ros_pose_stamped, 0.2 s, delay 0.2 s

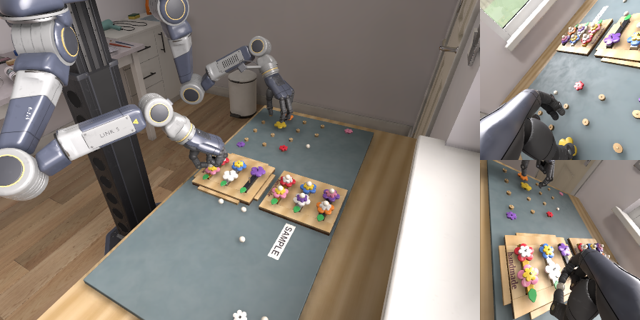R 389 -71 86, 0 0 -100, 71 71 0, 3, tips 18 34 106, 19 58 107, 7 45 63, -10 43 56, -22 42 51. L 432 289 85, 0 0 -100, -91 41 0, 47, tips 15 -16 124, 24 -78 125, 7 -78 125, -10 -40 66, -21 -39 59. Base. Camera 798 -617 614, -40 69 -60, 88 48 -3
right_pose: {position: {x: 0.3887, y: -0.0715, z: 0.0863}, orientation: {x: 0.384, y: 0.923, z: 0.000, w: 0.001}}
right_gripper: {position: 0.0025}
right_thumb: {thumb_x: 0.0175, thumb_y: 0.0337, thumb_z: 0.1063}
right_index: {index_x: 0.0187, index_y: 0.0578, index_z: 0.1074}
right_middle: {middle_x: 0.0067, middle_y: 0.0446, middle_z: 0.0629}
right_ring: {ring_x: -0.0101, ring_y: 0.0426, ring_z: 0.0559}
right_little: {little_x: -0.0219, little_y: 0.0419, little_z: 0.0507}
left_pose: {position: {x: 0.4315, y: 0.2895, z: 0.0851}, orientation: {x: -0.543, y: 0.840, z: 0.000, w: 0.000}}
left_gripper: {position: 0.0475}
left_thumb: {thumb_x: 0.0151, thumb_y: -0.0156, thumb_z: 0.1243}
left_index: {index_x: 0.0240, index_y: -0.0782, index_z: 0.1253}
left_middle: {middle_x: 0.0066, middle_y: -0.0779, middle_z: 0.1255}
left_ring: {ring_x: -0.0097, ring_y: -0.0400, ring_z: 0.0662}
left_little: {little_x: -0.0213, little_y: -0.0389, little_z: 0.0594}
base: {forward: 0.0000, left: 0.0000, turn_left: 0.000}

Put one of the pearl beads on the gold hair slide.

right_pose: {position: {x: 0.3666, y: -0.0297, z: 0.0818}, orientation: {x: 0.383, y: 0.924, z: 0.001, w: 0.000}}
right_gripper: {position: 0.0000}
right_thumb: {thumb_x: 0.0177, thumb_y: 0.0374, thumb_z: 0.1043}
right_index: {index_x: 0.0186, index_y: 0.0534, index_z: 0.1054}
right_middle: {middle_x: 0.0067, middle_y: 0.0441, middle_z: 0.0636}
right_ring: {ring_x: -0.0102, ring_y: 0.0428, ring_z: 0.0558}
right_little: {little_x: -0.0215, little_y: 0.0420, little_z: 0.0506}
left_pose: {position: {x: 0.4343, y: 0.3817, z: 0.0803}, orientation: {x: -0.447, y: 0.894, z: 0.000, w: -0.001}}
left_gripper: {position: 0.0478}
left_thumb: {thumb_x: 0.0152, thumb_y: -0.0154, thumb_z: 0.1243}
left_index: {index_x: 0.0232, index_y: -0.0787, index_z: 0.1252}
left_middle: {middle_x: 0.0065, middle_y: -0.0780, middle_z: 0.1255}
left_ring: {ring_x: -0.0098, ring_y: -0.0399, ring_z: 0.0662}
left_little: {little_x: -0.0210, little_y: -0.0391, little_z: 0.0589}
